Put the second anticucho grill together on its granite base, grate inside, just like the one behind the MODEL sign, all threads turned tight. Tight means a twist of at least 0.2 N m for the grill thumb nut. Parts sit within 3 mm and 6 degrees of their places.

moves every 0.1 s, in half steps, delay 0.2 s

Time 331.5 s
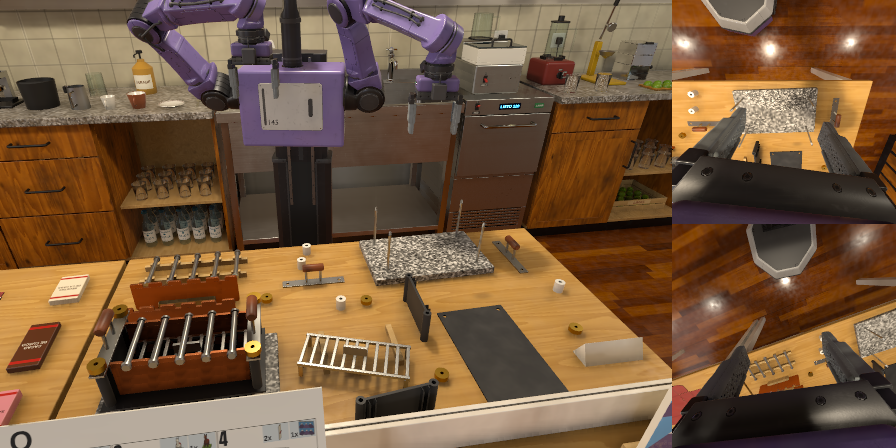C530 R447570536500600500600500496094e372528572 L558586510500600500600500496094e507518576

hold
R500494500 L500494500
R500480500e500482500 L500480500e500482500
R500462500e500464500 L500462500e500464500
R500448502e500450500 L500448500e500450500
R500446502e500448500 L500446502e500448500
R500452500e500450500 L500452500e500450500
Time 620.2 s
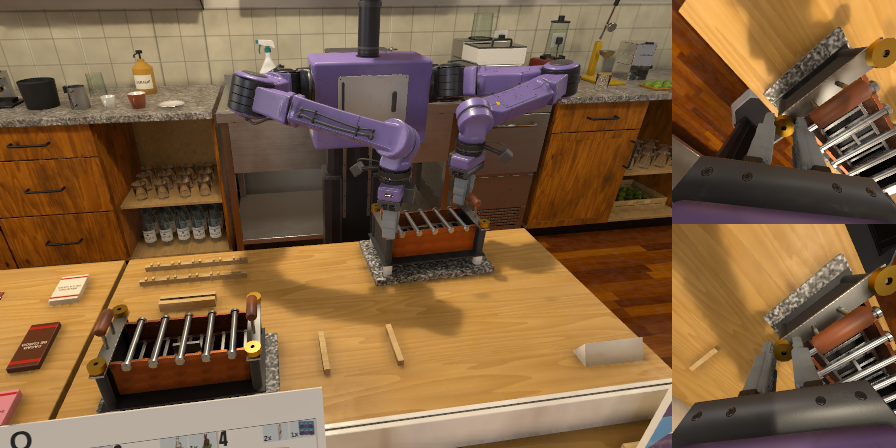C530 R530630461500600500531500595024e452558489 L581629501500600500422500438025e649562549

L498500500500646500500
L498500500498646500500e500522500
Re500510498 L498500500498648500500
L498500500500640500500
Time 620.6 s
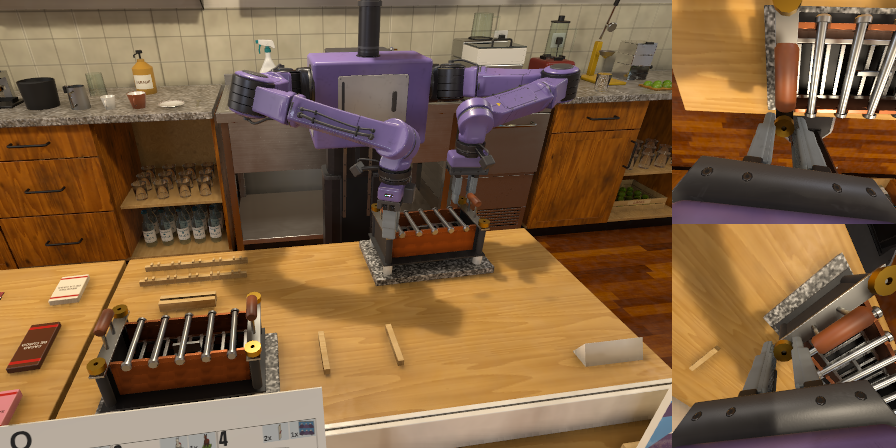C530 R530630461500600500531500595024e452558489 L581629501500600500400500510026e649565549

L500500500500598500500
hold
L500500500500516500500
hold
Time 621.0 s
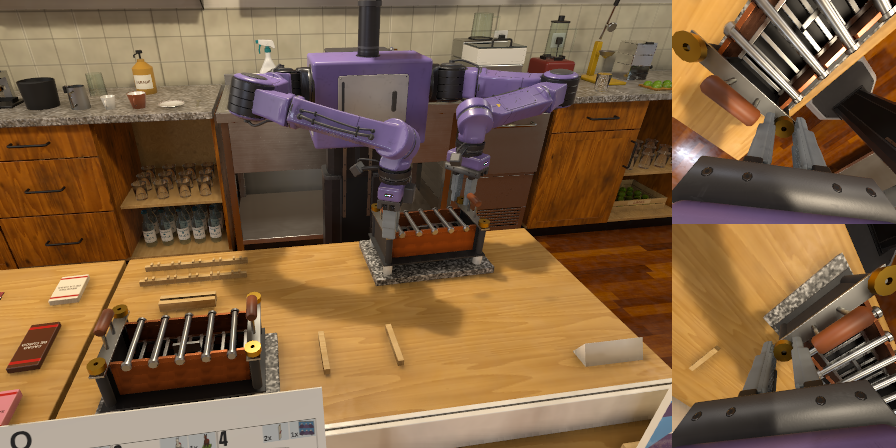C530 R530630461500600500531500595024e452559489 L580629501500600500433500574025e649568549

hold
L500500500500532500500
L500500500500556500500
L500500500500552500500
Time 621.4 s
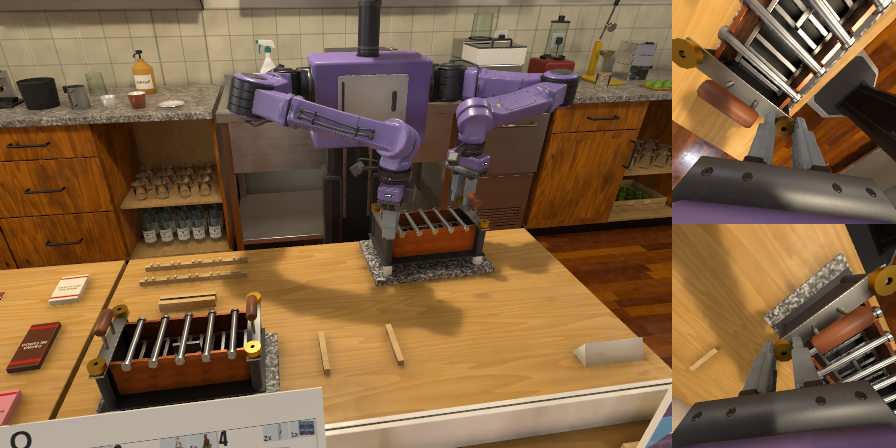C530 R530630461500600500531500595024e452559489 L580629501500600500435500576025e649568549

L500500500500528500500
hold
hold
hold
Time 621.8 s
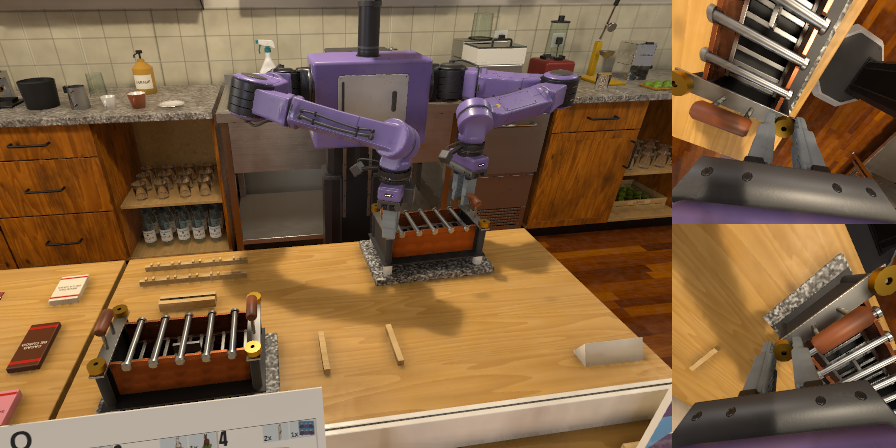C530 R530630461500600500531500595024e452559489 L580629501500600500458500591024e650569549

R500500500500502500510 L500500500500500500510
R500500500500502500508 L500500500500500500508
hold
hold
R500492502 L500492500
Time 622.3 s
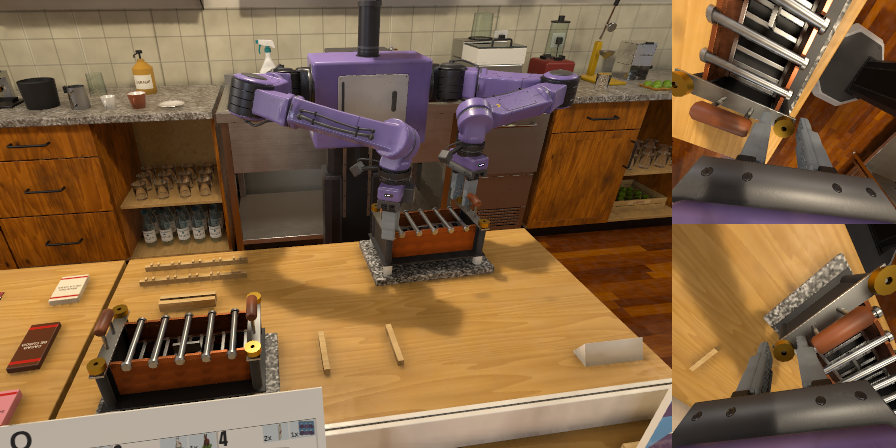C530 R530630461500600500531500595033e452559489 L580629501500600500458500591034e650569549

R500478502 L500480500
R496456501500498500500 L504456501
R488432502500496500500 L512432502500496500500
R465422507500488500500 L535422505500488500500e513480535
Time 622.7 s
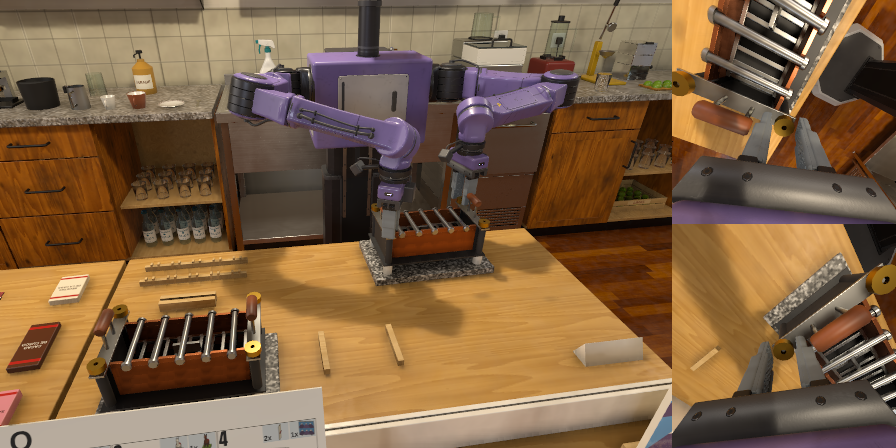C530 R530628461500600500532500595032e452558489 L581628501500600500458500591032e650568549

R435424513500476500500 L564426509500476500500
R404440519500464500540 L595440513500464500540
R380454522502456500540 L620454518500456498540
R368466524502452502540 L632466520502452498540
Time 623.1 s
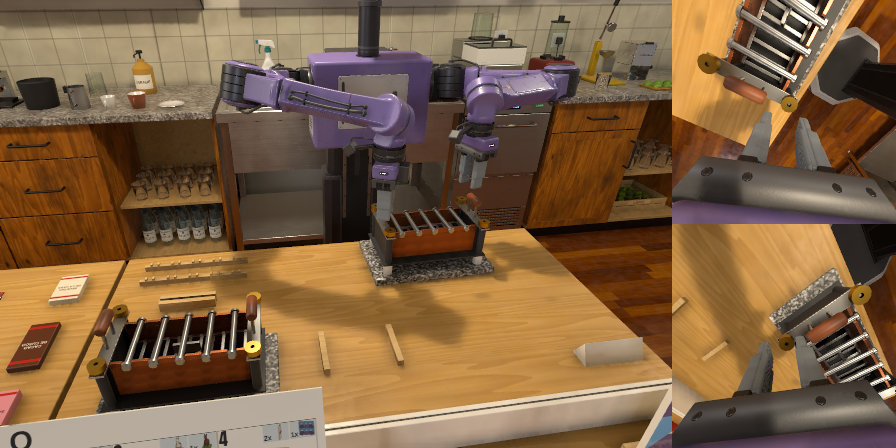C530 R524616462500600499525501597032e446552492 L586616502499600499452500588032e652564555

R366472524502452502526 L634472520502452500523
R384478522500458502500 L617478516502458500500
R412484518500468502500 L590484512502468500500
R445490512502480502500 L556492509502480498500
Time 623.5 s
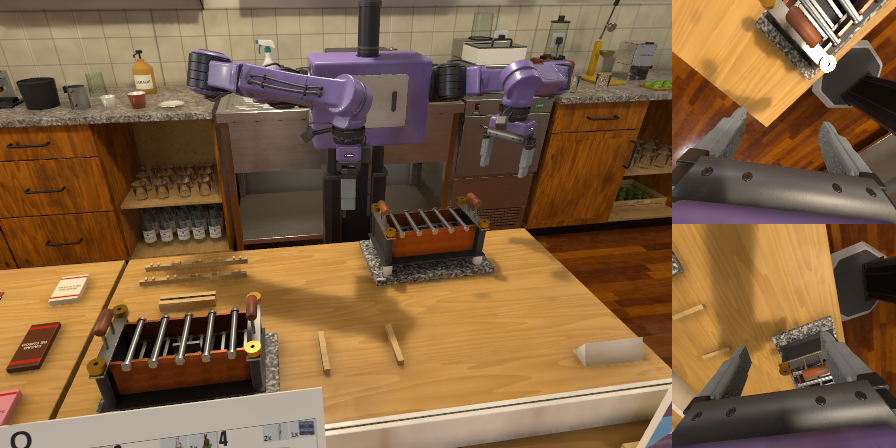C530 R500608466501600499494501600094e422548504 L611608505499600499427500569094e656567577

R472496504502490502500 L529496502
hold
hold
L500500500500498500500
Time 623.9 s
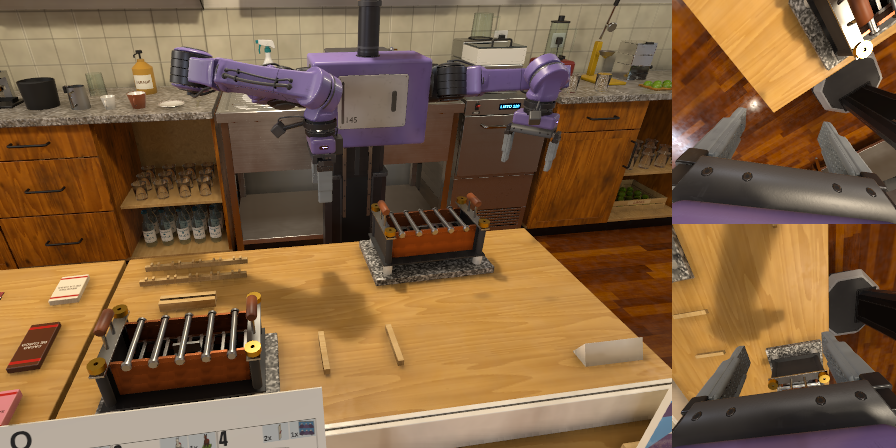C530 R491606468501600500482500598094e416548508 L620606507499600499420500560094e656568581

hold
hold
R506502499500490500460
R514504498500478500460
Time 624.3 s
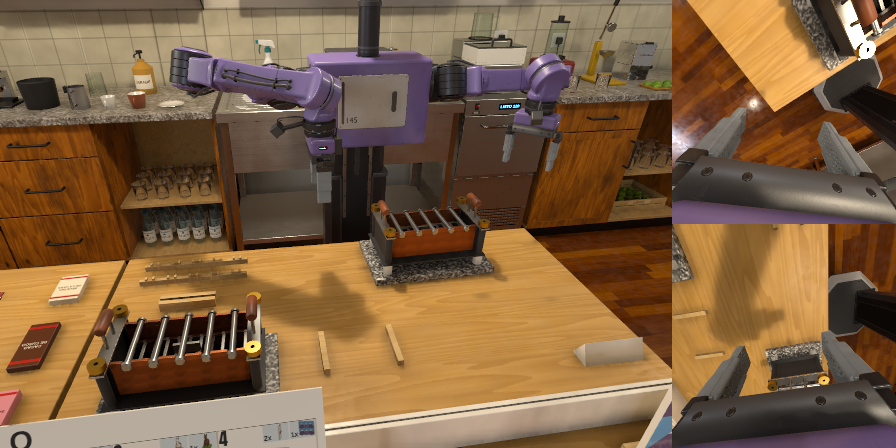C530 R490606468500600500482500598094e416548508 L620606507500600500419500559094e656568581

R526506496500458500460
R535508493500440500500
R545510492500428500460
R547512492500422500473
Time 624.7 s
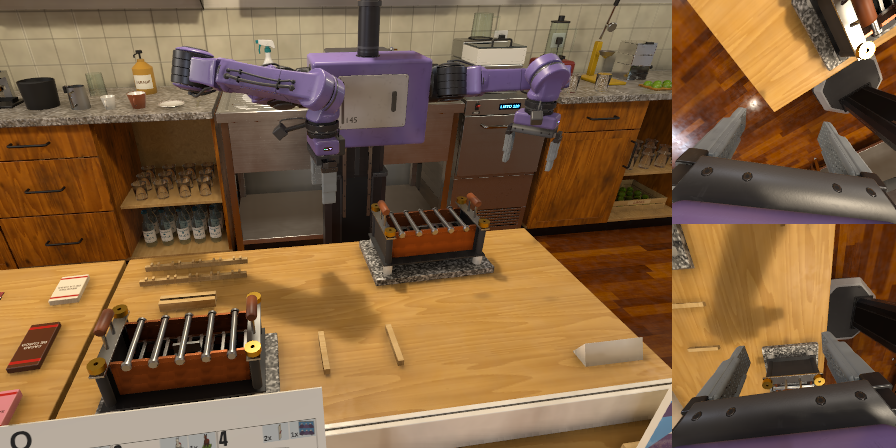C530 R492607468500600500470500595092e418548506 L620606507500600500419500559094e656568581

R549512491500418500500
R549512491500418500500
R549510491500418498500
R549510491500418498500
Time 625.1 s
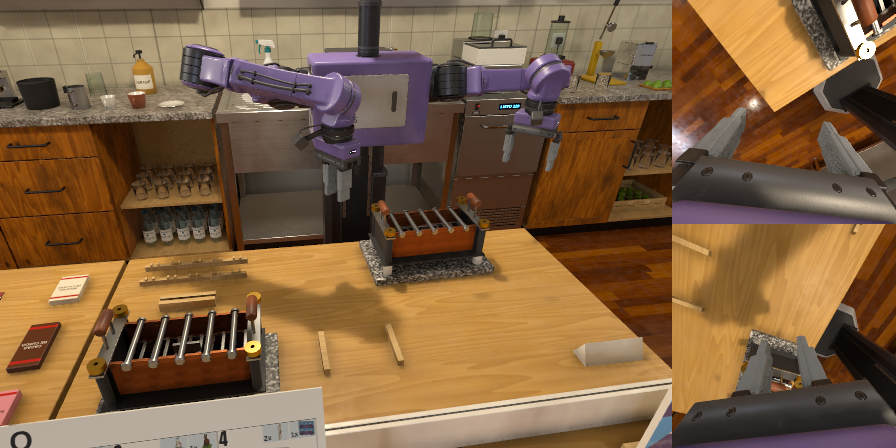C530 R501609466500600500430500572034e425546502 L620606507500600500419500559094e656568581

R549510491500418498500
R547512492500418500500
R549512491500418500500
R549512491500418498500
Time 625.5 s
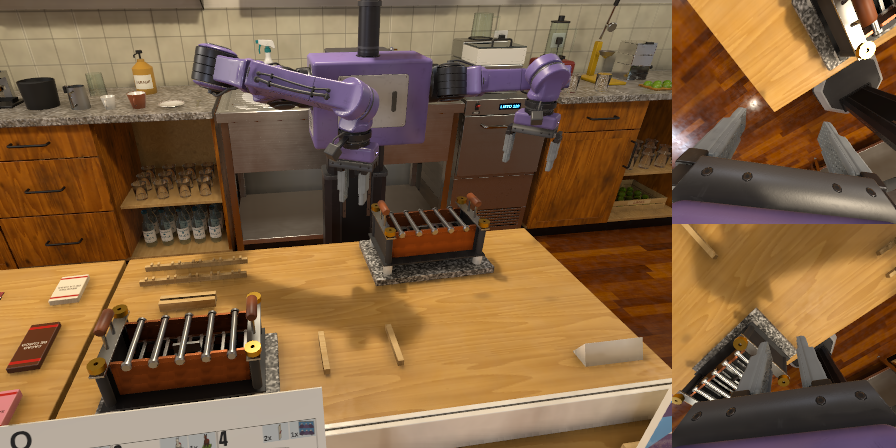C530 R511611464500600500403500522034e435545497 L620606507500600500419500559094e656568581

R549512491500418498500
R547512492500418498500
R547514492500418500500
R547518492500420500500
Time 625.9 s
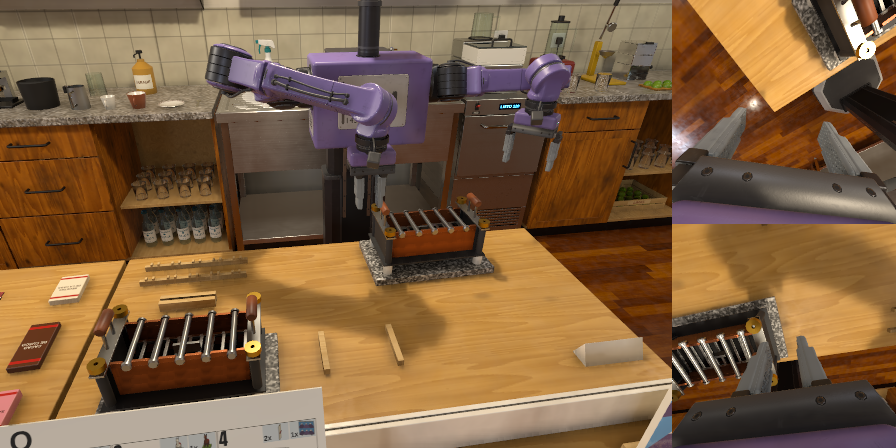C530 R518613463500600500402500478034e442545495 L620606507500600500419500559094e656568581

R543526492500428498500
R535534493500442498500
R522536495498462498500
R510530499498480500500
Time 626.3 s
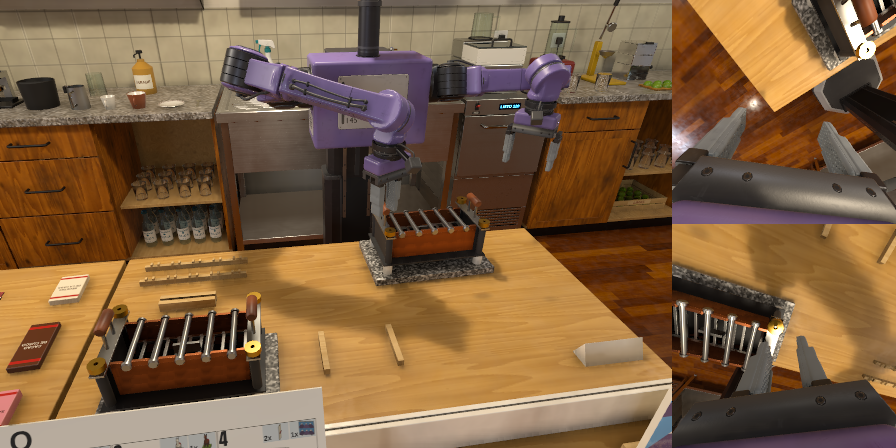C530 R528617461500600501428500431034e452547492 L620606507500600500419500559094e656568581

R504518499
R500508500500498500500
R500502500
hold
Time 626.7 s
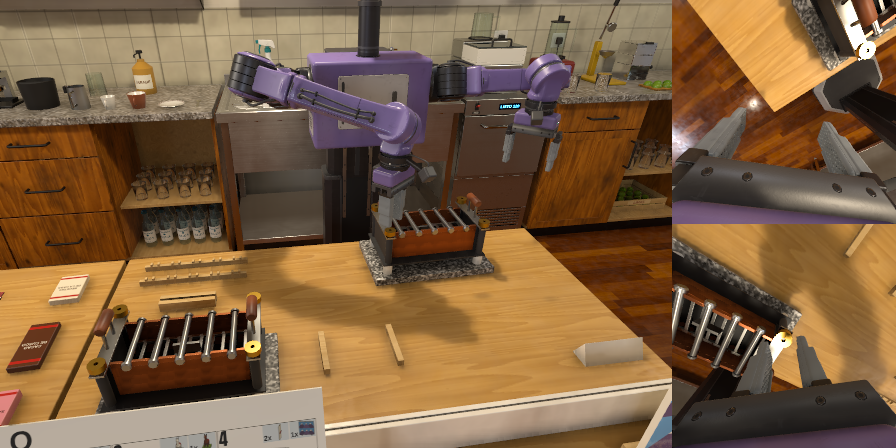C530 R530622461499600500437500422034e454549491 L620606507500600500419500559094e656568581

hold
R500504500
R500508500
R500516500
R500524500
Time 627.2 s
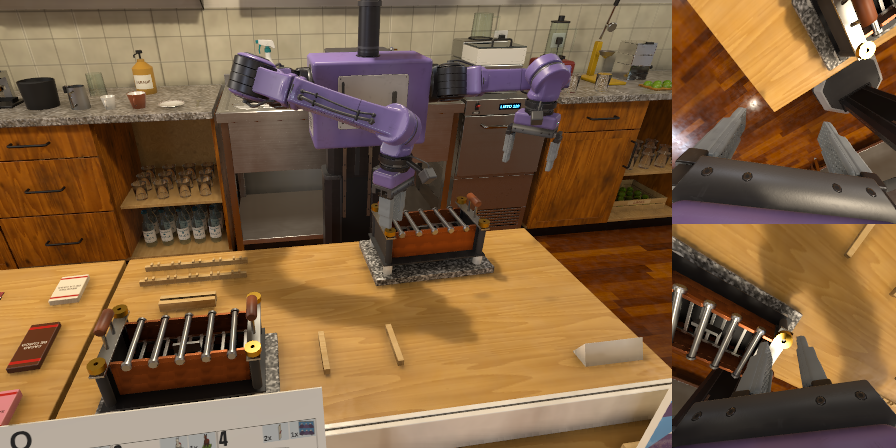C530 R530623461500600500437500422034e454550491 L620606507500600500419500559094e656568581

R500530502
R500530502
R500524502
R502516500
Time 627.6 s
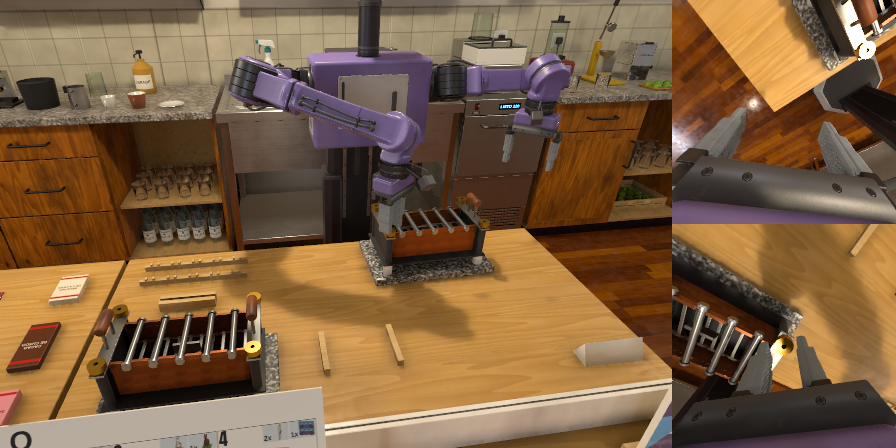C530 R530627461500600500437500422034e454552490 L620606507500600500419500559094e656568581

hold
R500504500500500500492
hold
R500500502500500500492
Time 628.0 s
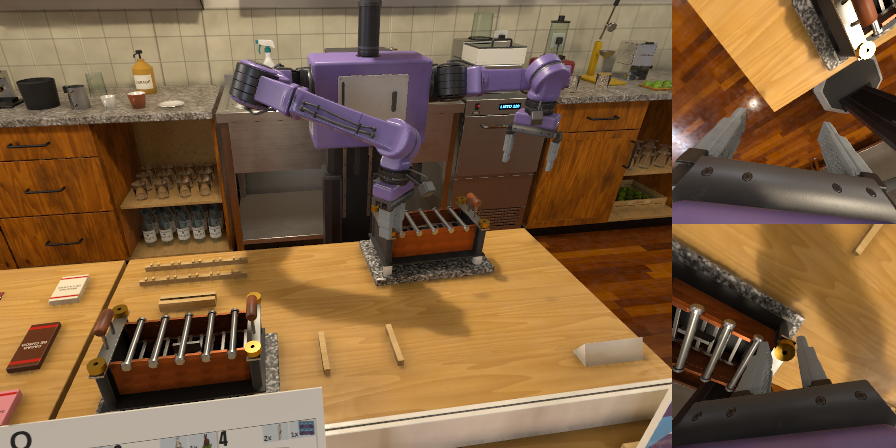C530 R530629461500600500437500422026e454553490 L620606507500600500419500559094e656568581

hold
R500500502500508500500
R500500502500550500500
R500500502500598498500
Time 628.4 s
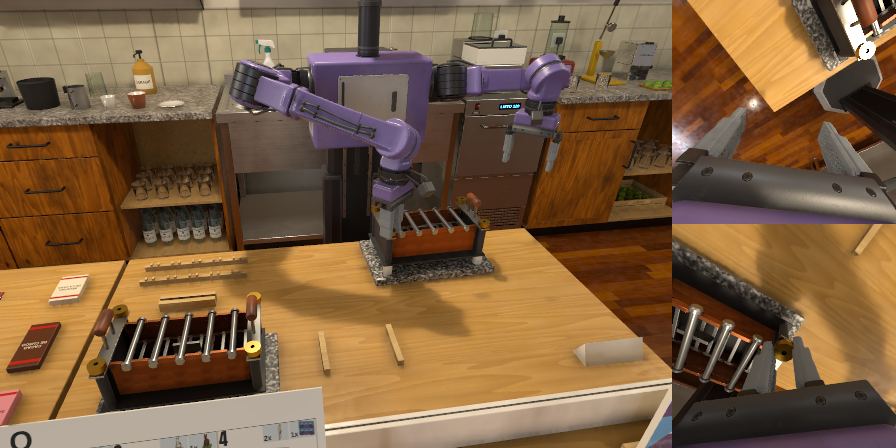C530 R530630461500600500437500422025e454553490 L620606507500600500419500559094e656568581

R500500502500632498500
R500500502500644500500
R500500502500648500500
R502500500500648500500
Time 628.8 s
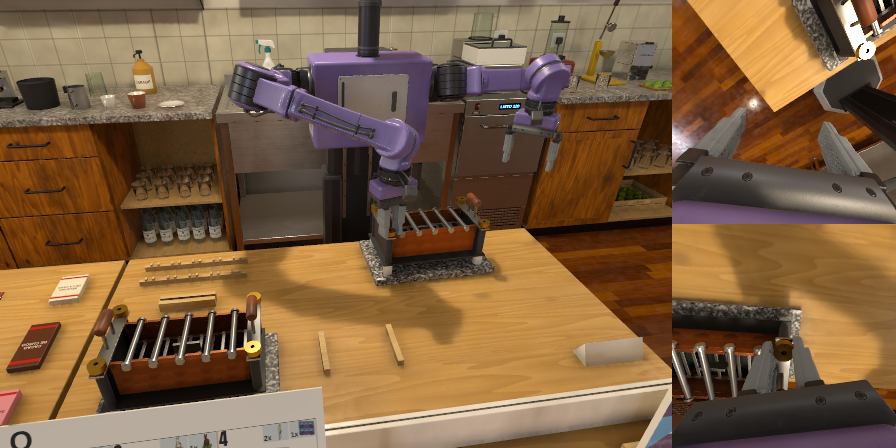C530 R530630461500600500402500479026e454554490 L620606507500600500419500559094e656568581

R502500500500646500500
R500500500500638500500
R500500500500598500500
R500500500500550500500
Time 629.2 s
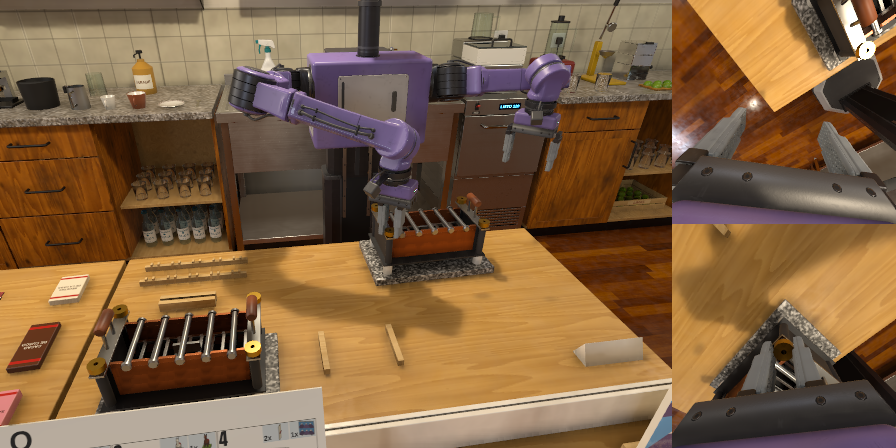C530 R530630461500600500422500563026e453556489 L620606507500600500419500559094e656568581

hold
hold
hold
R500500500500500500510
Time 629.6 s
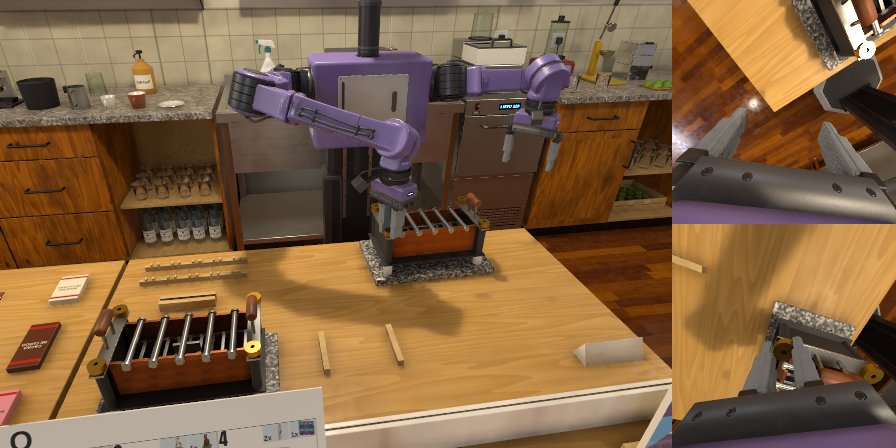C530 R530630461500600500438500578024e453557489 L620606507500600500419500559094e656568581

R500500500500500500508
hold
hold
R500496500
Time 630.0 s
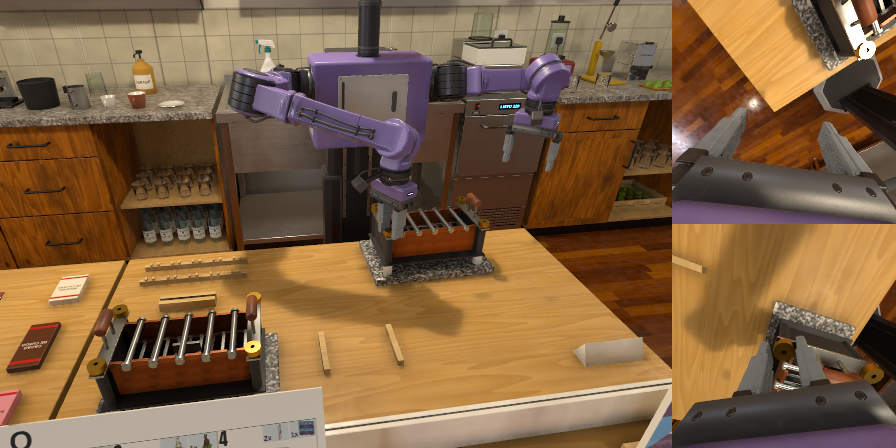C530 R530630461500600500438500578032e453557489 L620606507500600500419500559094e656568581

R500486500
R498470500
R492444503
R480424505
R451420509
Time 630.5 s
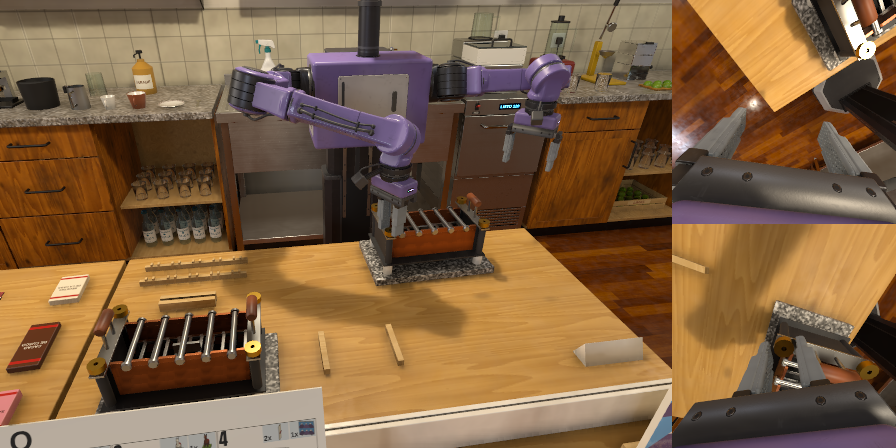C530 R530626461500600500438500578032e453556489 L620606507500600500419500559094e656568581

R419430513500500500540
R390448519500500500540
R370462524500500500540
R366470524502500502521
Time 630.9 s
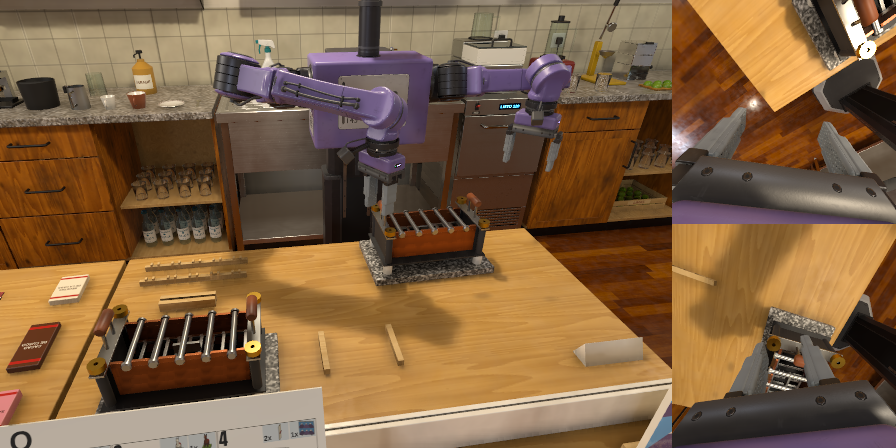C530 R518612463500600499438501578073e440548494 L620606507499600500419500559094e656568581

R372474524502500502500
R400480520
R429486514
R461494507
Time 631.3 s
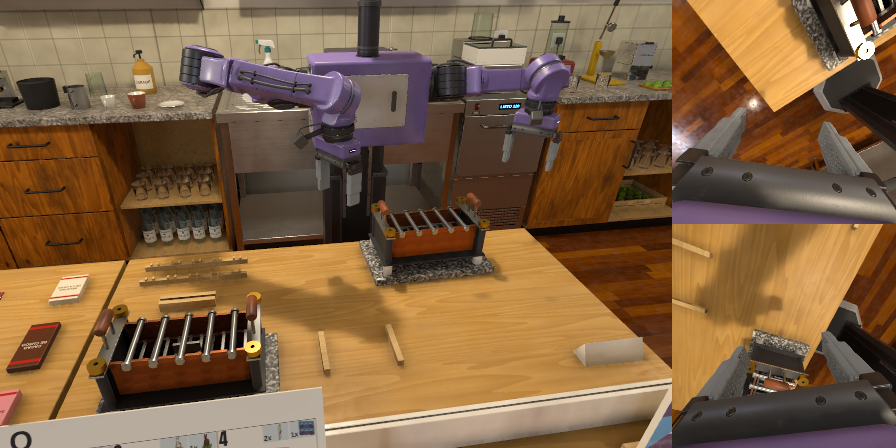C530 R495607467501600499438501578094e420547505 L620606507500600500419500559094e656568581

hold
hold
hold
hold
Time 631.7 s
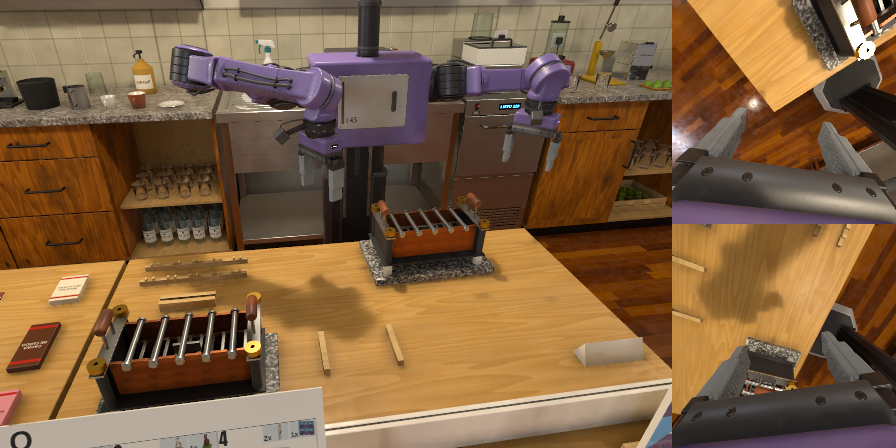C530 R491606468500600500438500578094e417547508 L620606507500600500419500559094e656568581

hold
hold
hold
hold
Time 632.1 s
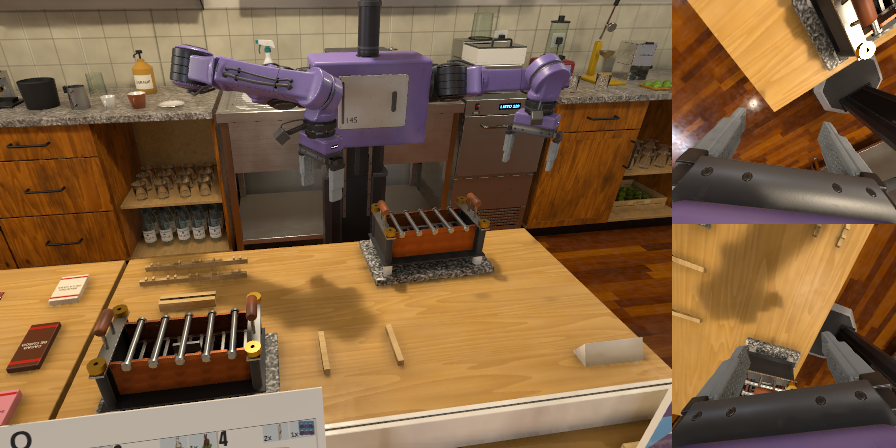C530 R491606468500600500438500578094e417547508 L620606507500600500419500559094e656568581

hold
hold
hold
hold
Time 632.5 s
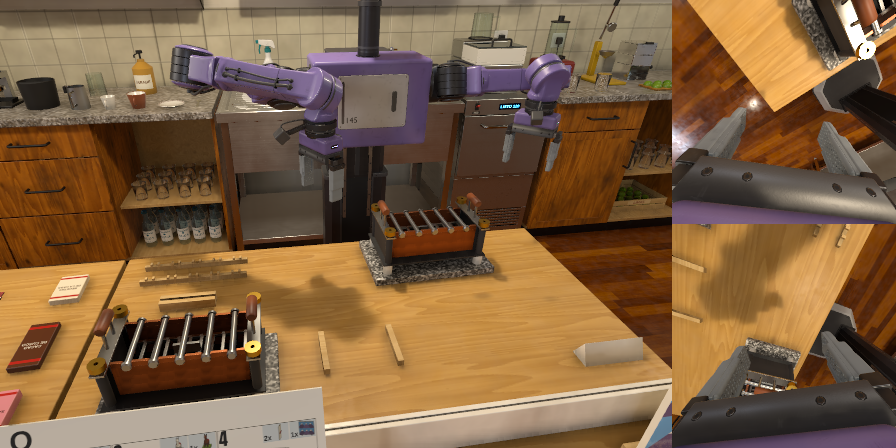C530 R491606468500600500438500578094e417547508 L620606507500600500419500559094e656568581

done
